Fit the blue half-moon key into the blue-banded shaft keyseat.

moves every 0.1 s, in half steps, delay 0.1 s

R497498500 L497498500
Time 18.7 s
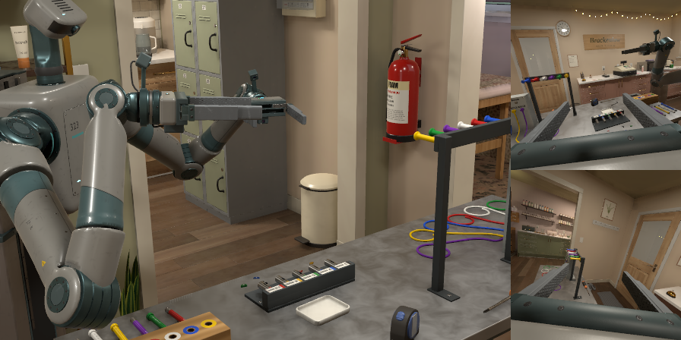C517 R498567551599507515516492402128e422634497 L512603676531507405405495468128e435656768

R497494506500500508500
R494486517499502521487
R493482530497502537500e585392514
R490486544496502549500e605360534
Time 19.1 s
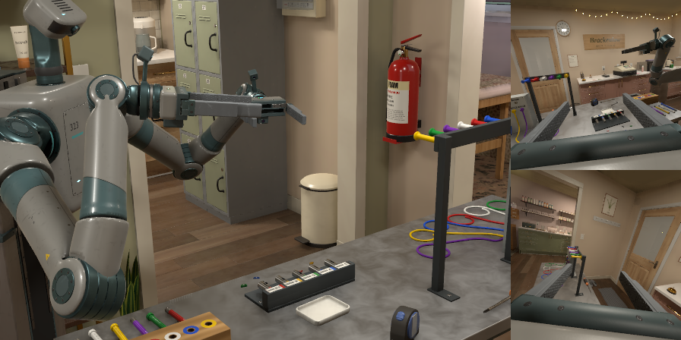C517 R498566553597517514516493401115e429624497 L512603676531507405405495468128e435656768

R487496555494502559481e598342538
R484510564493504566500e568328523
R483528565493504569478e540334514
R482546564491506571500e520350511 Le504498499
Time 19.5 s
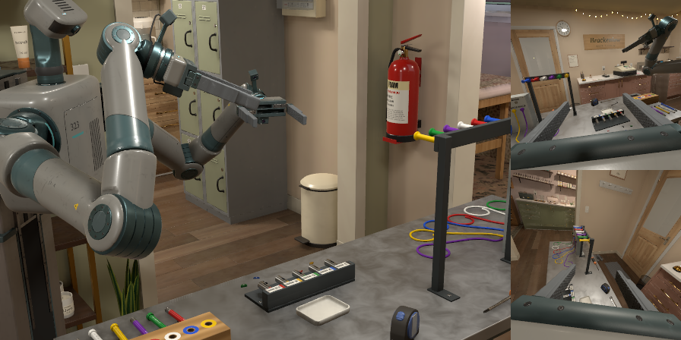C517 R496567564585552511516496401073e443596501 L512604676531507405405495468128e435656768

R483564565494504571478e516378518
R484582566494504571500e521408530
R487596569494504571480e524428535
R489608571494502571500e527442541
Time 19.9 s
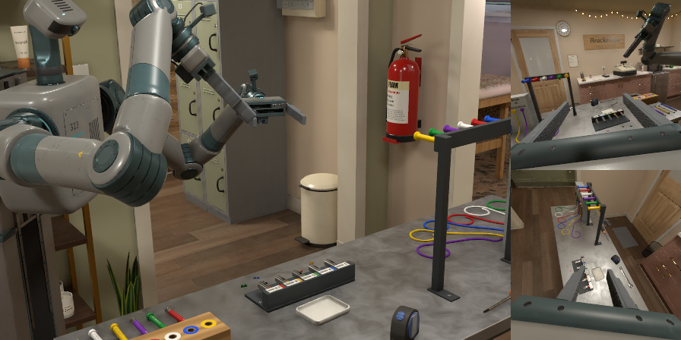C517 R494580575556583506514498401031e446578506 L512603676531507405405495468128e435656768

R489614568496504569488e525452540
R489620565496504566500e527458544
R490624561496504564496e530468547
R491628557497504562500e534476554
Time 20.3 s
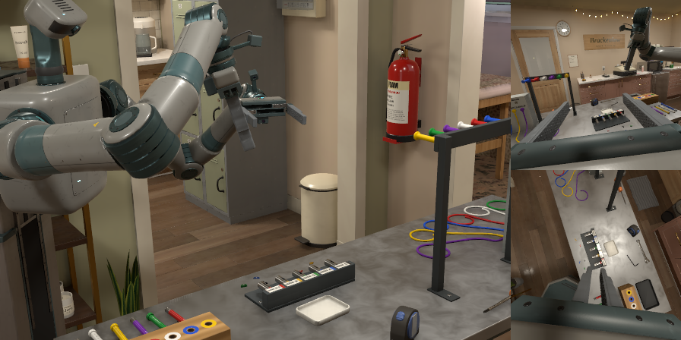C517 R493601587518598501512499401015e451569514 L512604676531507405405495468128e435656768

R494630554497502559500e538482561
R496630549497504559500e544494569
R494630545496504558500e551512579
R496632541496504558500e558548586
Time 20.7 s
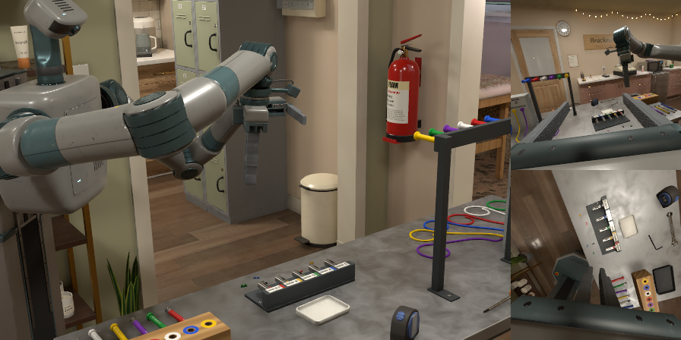C517 R492624596481598499510500400015e458567526 L512604676531507405405495468128e435656768

R496632538496504558500e559560596
R497630534497504557500e556580599
R497624528497504554500e551576605
R497614523496502549500e544580609
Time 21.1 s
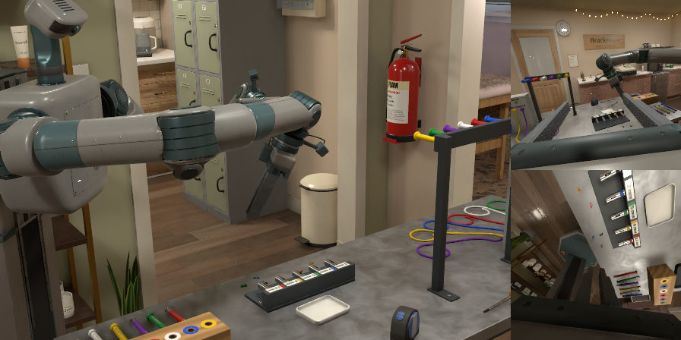C517 R492646602448586497507501400015e468579542 L512604676531507405405495468128e435656768

R499602516494502545500e535576612
R499590513496502541500e528576613
R500578508497502531500e518570598
R499568504e511556568
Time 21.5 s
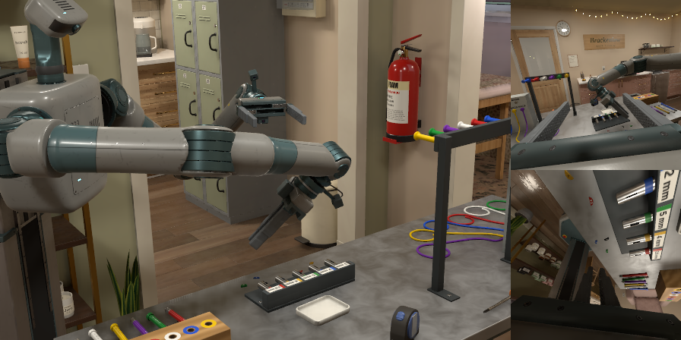C517 R492663605428569496505500400015e474592560 L512604676531507405405495468128e435656768

R499552501500500506500e506540542
R496540499e503526525
R496526499e501522516
hold
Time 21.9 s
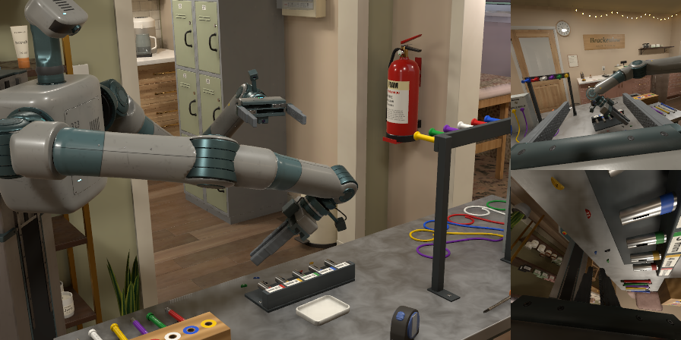C517 R492671605425567497505500400015e474597565 L512603676531507405405495468128e435656768

hold
hold
R497498497
hold
hold
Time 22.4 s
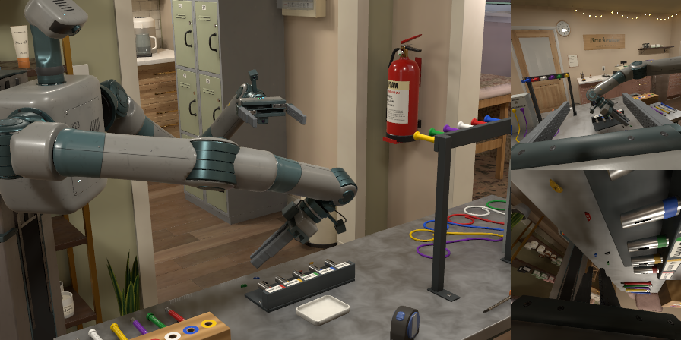C517 R493672605426567496505500400015e474598565 L512604676531507405405495468128e435656768

hold
R496496499
R494496497
hold
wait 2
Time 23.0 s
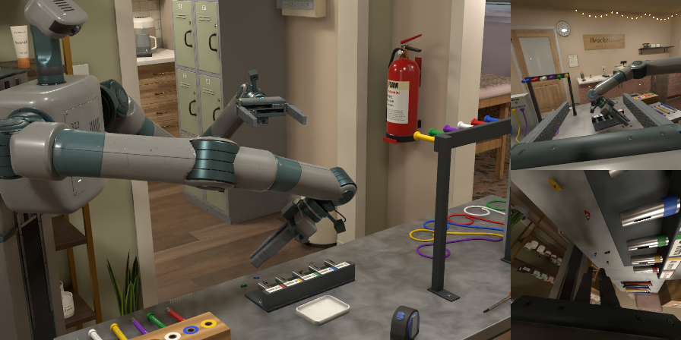C517 R492672605426567496505500400015e474597564 L512604676531507405405495468128e435656768

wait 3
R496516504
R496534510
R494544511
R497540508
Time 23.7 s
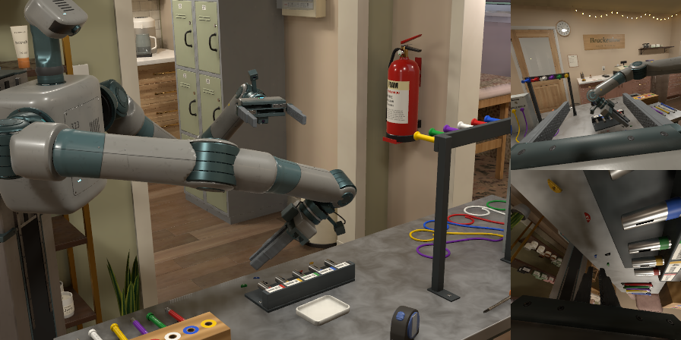C517 R492675606426567496505500400015e474601567 L512604676531507405405495468128e435656768

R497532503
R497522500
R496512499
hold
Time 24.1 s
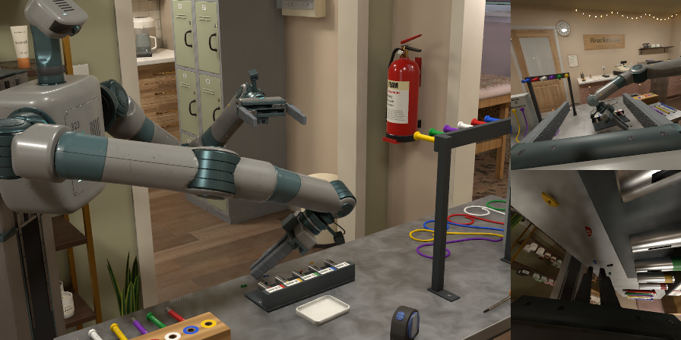C517 R492681607426567496505500400015e474604568 L512604676531507405405495468128e435656768

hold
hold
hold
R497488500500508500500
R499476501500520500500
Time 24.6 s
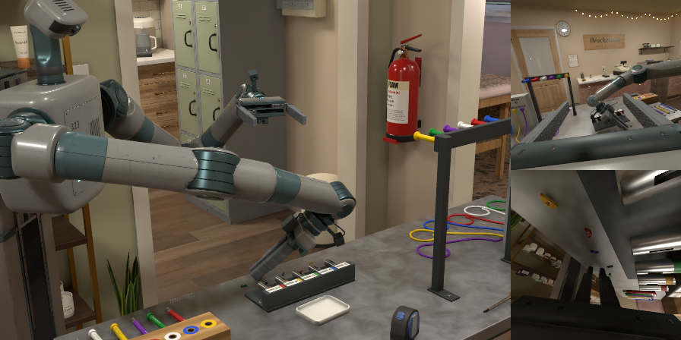C517 R492681607426567496505500400015e474604568 L512604676531507405405495468128e435656768

R501462501500538500500
R506458503500556500500
R510462504500566500500
R513466507501572499500
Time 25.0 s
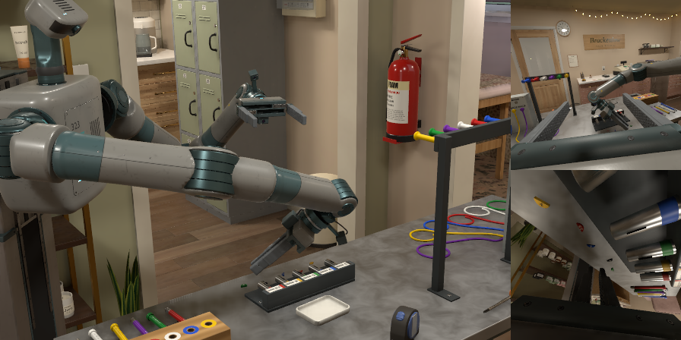C517 R493675607427567513481499402015e472600555 L512604676531507405405495468128e435656768

R516472507501572499500
R517474509503572500500
R520480509501572501500e465484402
R521484507501572501500e459482405
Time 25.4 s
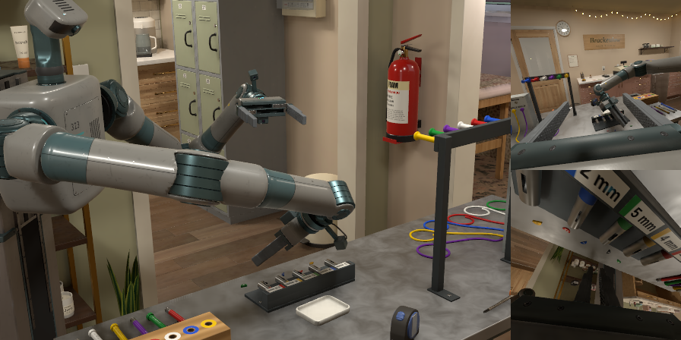C517 R496671609439567542443500418015e467596537 L512604676531507405405495468128e435656768

R521490507500572500500
R523494506501572499500
R520500506501572499500
R521502504503572500500
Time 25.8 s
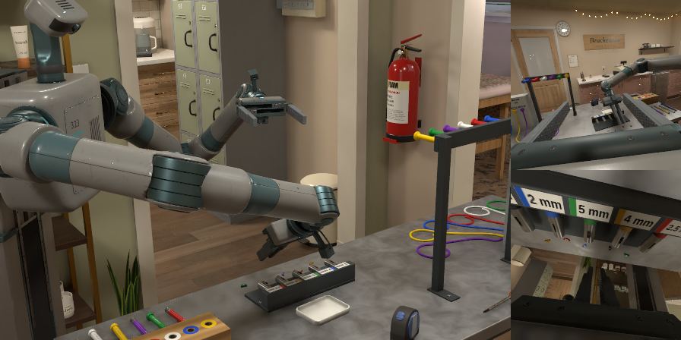C517 R500670610463567564414500449015e458593520 L512604676531507405405495468128e434655768

R520506506501572501500
R518510504500570500500
R516512504500570500500
R513512501501568499500
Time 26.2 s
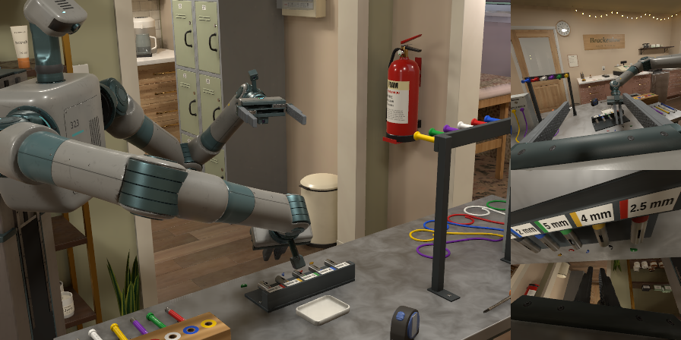C517 R504672612492567574401500490015e450589510 L512604676531507405405495468128e434655768

R508512500501558499500
R506510497501542499500
R503506500501524499500
R500504500500510500500
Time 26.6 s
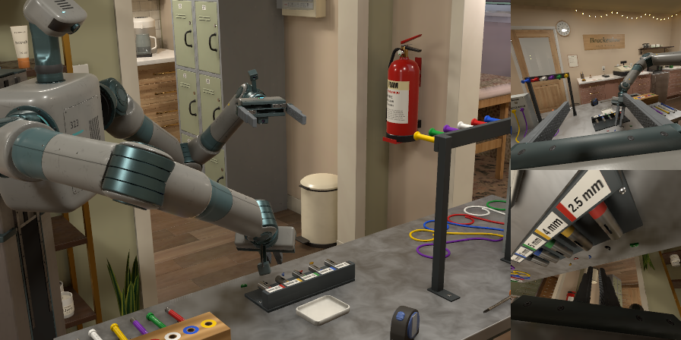C517 R506674612516567573402500522015e448583507 L512603676531507405405495468128e434655768

hold
hold
hold
hold
hold
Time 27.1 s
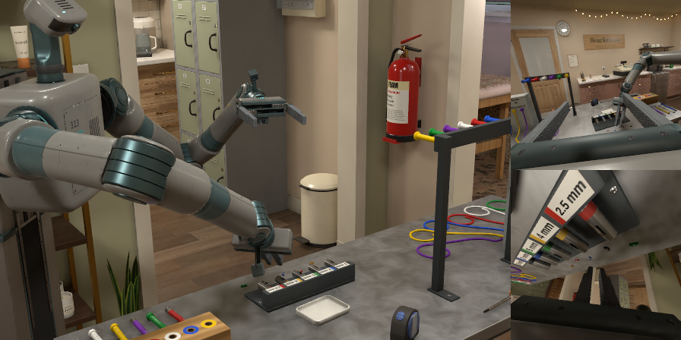C517 R506674612518567572403500524015e448582508 L512604676531507405405495468128e434655768

hold
hold
hold
R499498501
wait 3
R513504501500486500500
R524512501500474500500
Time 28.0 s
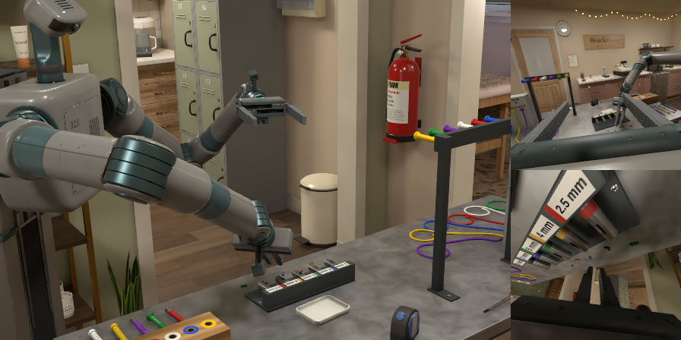C517 R506674612518567572403500524015e449583508 L512604676531507405405495468128e434655768

R527522501500468500500
R517530500501472499500
R507530501501482499500
R500524500
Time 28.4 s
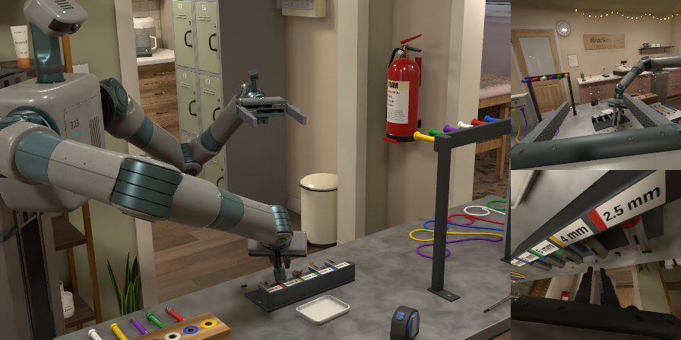C517 R510678612505567574400500507015e451595511 L512604676531507405405495468128e434655768

R497514500
hold
hold
hold
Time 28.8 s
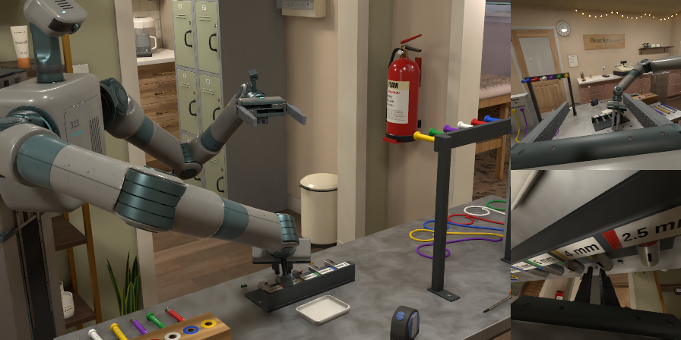C517 R510681612504567574400500505015e452596511 L512604676531507405405495468128e434655768

hold
R499502499
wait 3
R497500500500500500497
hold
R500500500499500499497
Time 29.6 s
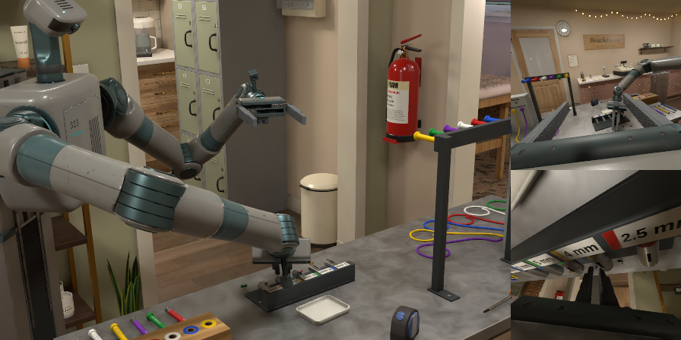C517 R510681612504567575400500505013e452596511 L512604676531507405405495468128e434655768

hold
R500500500499502499497
R500500500500502500500
hold
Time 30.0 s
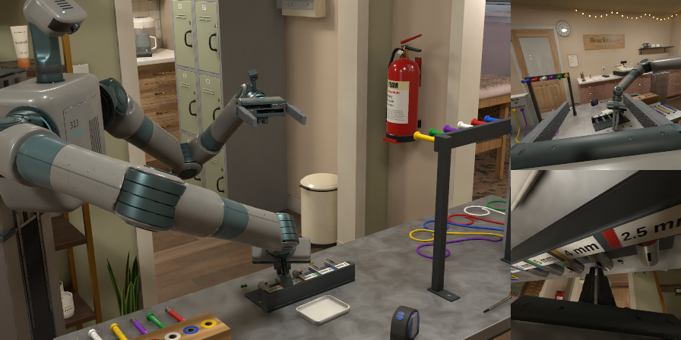C517 R510681613504567574400500505006e452596512 L512604676531507405405495468128e434655768

R497500500
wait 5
R499476499499498499500
R497452497497494494500
R500434494492482483500
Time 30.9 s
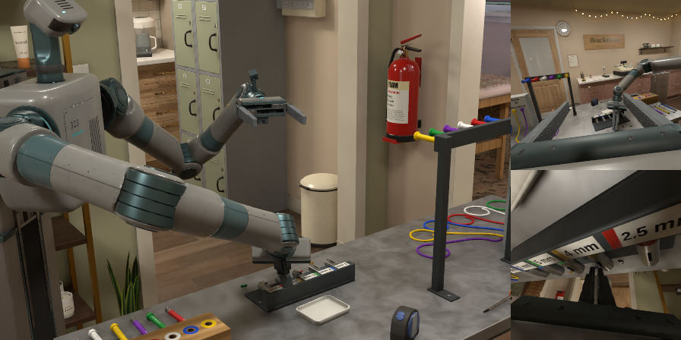C517 R510679613504567574400500505006e452594511 L512604676531507405405495468128e434655768

R499438493483470472500
R500444492477460460500
R501452490475456458500
R504456487475454455500
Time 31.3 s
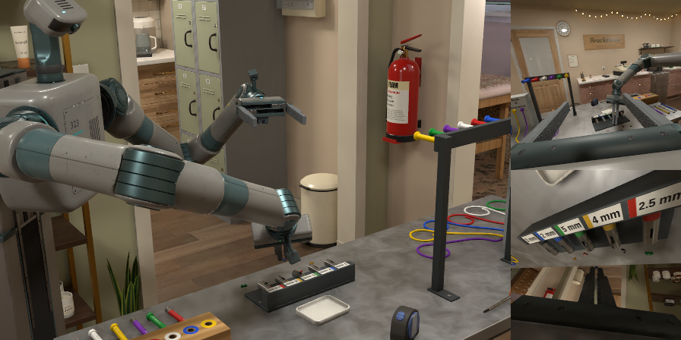C517 R511669611504573568402517487006e452582512 L512603676531507405405495468128e434655768

R506462486476454456500
R507466484476454456500
R507470482475456458500
R510474479473456456500
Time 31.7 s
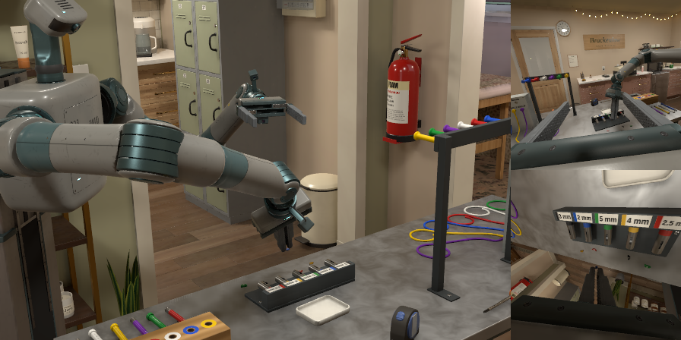C517 R512663609507581558418537457006e453573514 L512604676531507405405495468128e434655768

R510478479473456456500
R510482479476454456500
R511486477476454456500
R513492476476456456500
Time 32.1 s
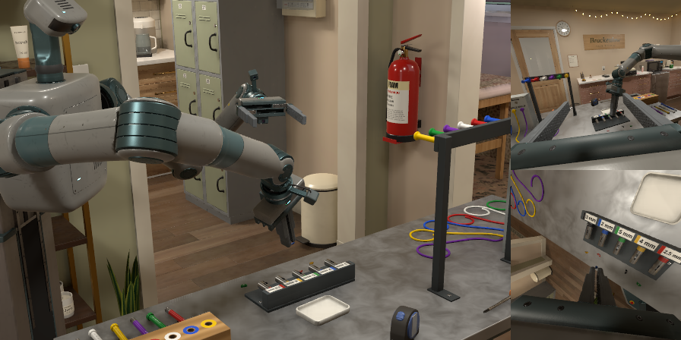C517 R514659606515587548444547432006e452566515 L512604676531507405405495468128e434655768

R514494477475456455500
R514498477475456455500
R513502479475456458500
R514506477475456458500e493506487
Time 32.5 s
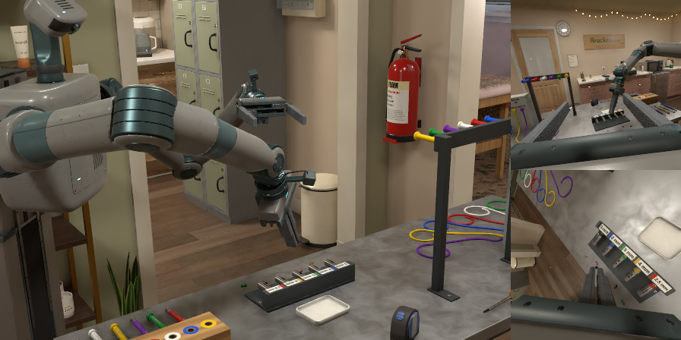C517 R517659602525588541474547416006e451562516 L512604676531507405405495468128e434655768

R514508477476456456500e493520482
R513514479476456456500
R513516479476454456500e492532477
R510520482476454456500e490552470
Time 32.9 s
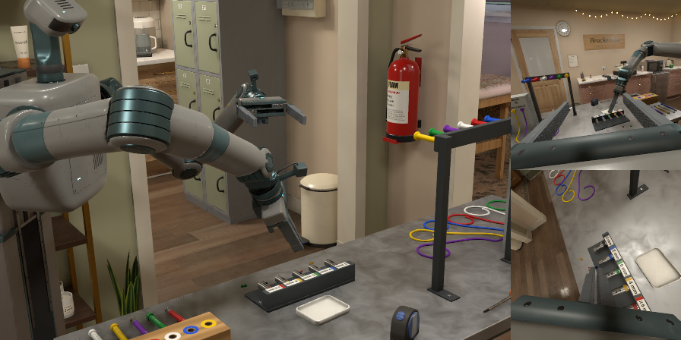C517 R520661598539585536513533407006e449564513 L512603676531507405405495468128e434655768

R511522483475456455500
R510524484476456453500
R510526487477458458500
R504526490483468469500
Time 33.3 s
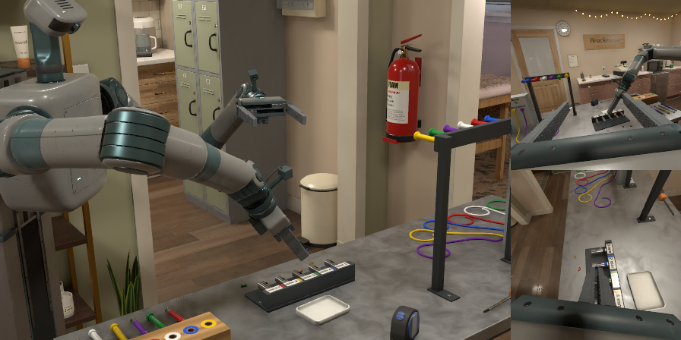C517 R522665596551578535544511411006e447574507 L512604676531507405405495468128e434655768

R503522494489480480500
R500514497
hold
R499500499501500499500
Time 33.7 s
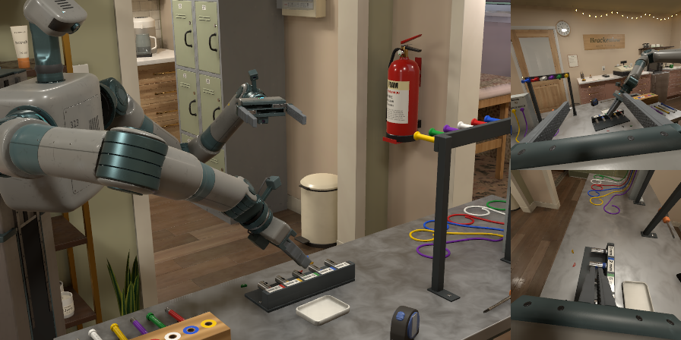C517 R523669595555575537556500417006e446578506 L512604676531507405405495468128e434655768

R497498500501500499500
hold
R497498500
hold
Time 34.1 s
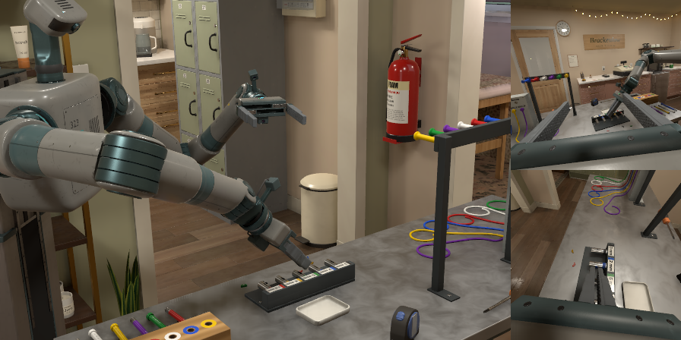C517 R523669595556574537556500417006e446579505 L512604676531507405405495468128e434655768

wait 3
R510500504
R520502509e521490527
R527508513e527490533
R525512511499500501500e523500525
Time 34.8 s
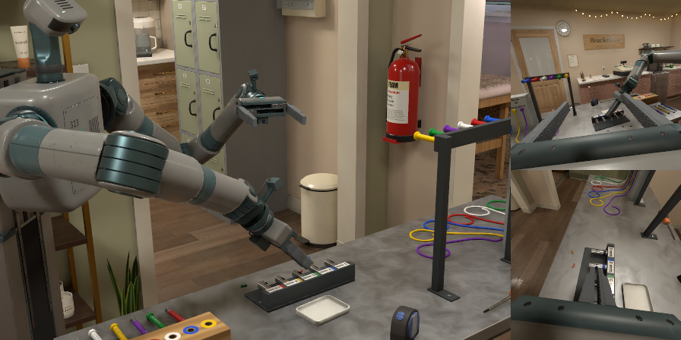C517 R525669596556574537556500417006e448578508 L512604676531507405405495468128e435656768

R518514507e517512517
R508514503e511512511
hold
hold
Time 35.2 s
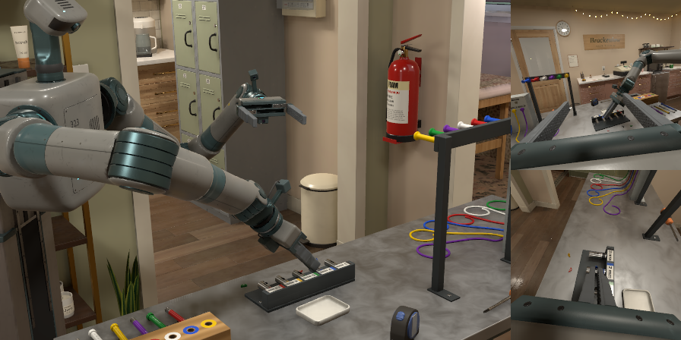C517 R528672597555575537556500417006e450580510 L512604676531507405405495468128e434655768

hold
hold
R499500499
R499504499
hold
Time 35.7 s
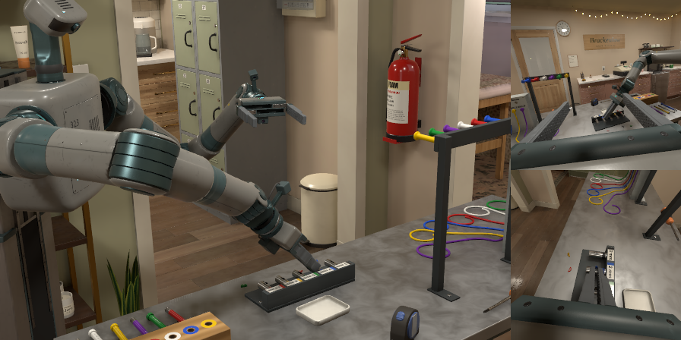C517 R528673597555575537556500417006e450580510 L512604676531507405405495468128e434655768

R497504500
R497504500
hold
R497504497
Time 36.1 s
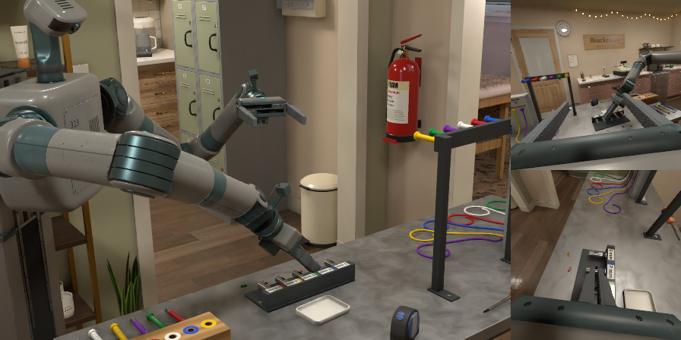C517 R528673597555575537556500417006e450581510 L512603676531507405405495468128e434655768

hold
hold
hold
R497502500
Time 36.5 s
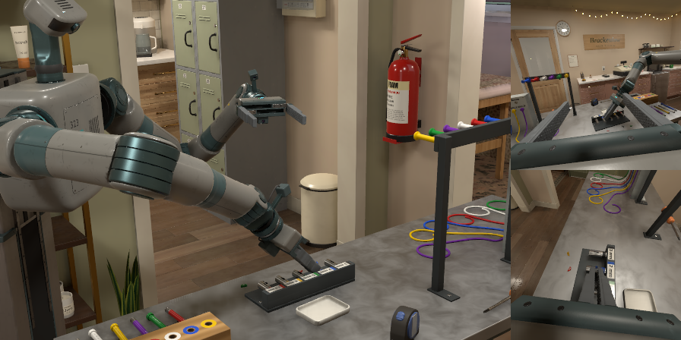C517 R528674597555575537556500417006e450581510 L512604676531507405405495468128e434655768

R497504500
hold
hold
R499502499
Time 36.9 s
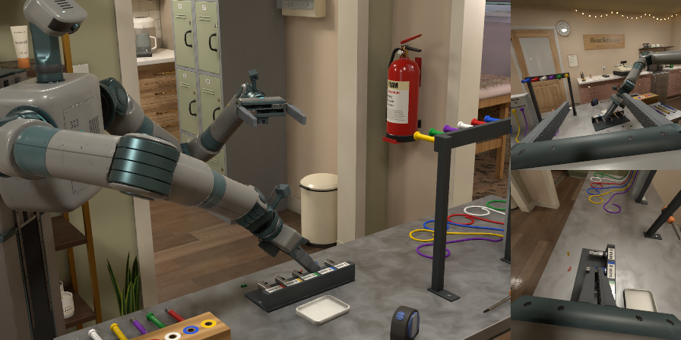C517 R528674597555575537556500417006e450582510 L512604676531507405405495468128e434655768

hold
hold
R499498499
R499496499
hold
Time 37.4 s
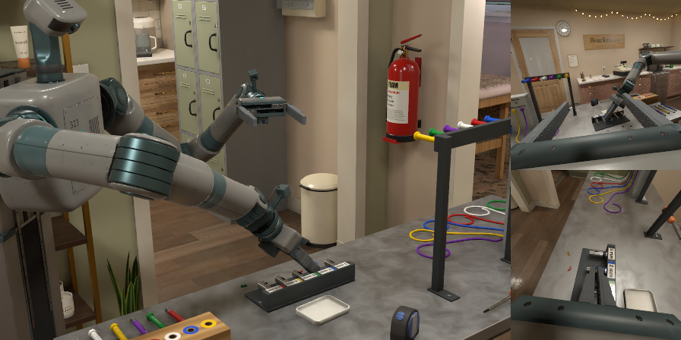C517 R528674597555575537556500417006e450581510 L512604676531507405405495468128e434655768

hold
hold
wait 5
R496496499496498507500e510480516
R496494499490498513500e518462530
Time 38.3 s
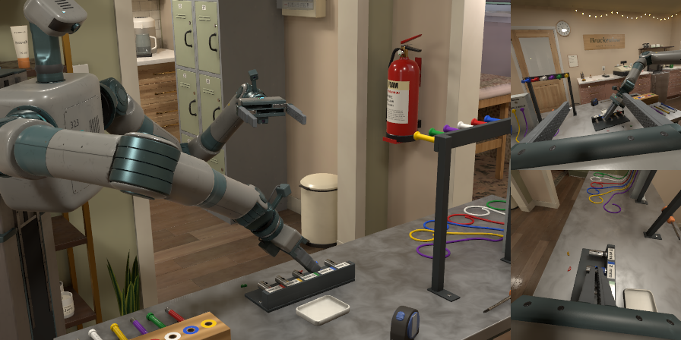C517 R528674597555575537556500417006e451581510 L512604676531507405405495468128e434655768

R499492499487498518500e523456537
R499494499487498518500e521464535
R496498499490498516500
hold
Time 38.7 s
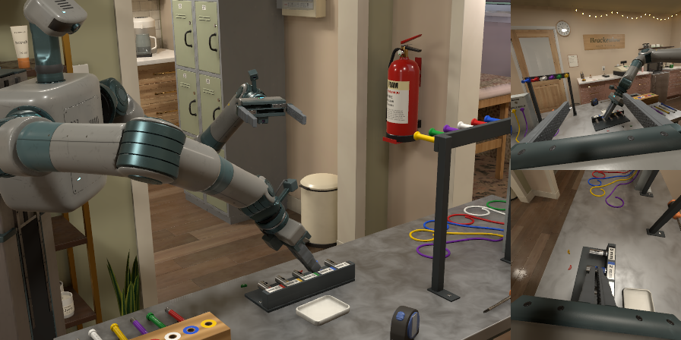C517 R528673597547582532557500418006e454574516 L512604676531507405405495468128e434655768

hold
hold
hold
hold
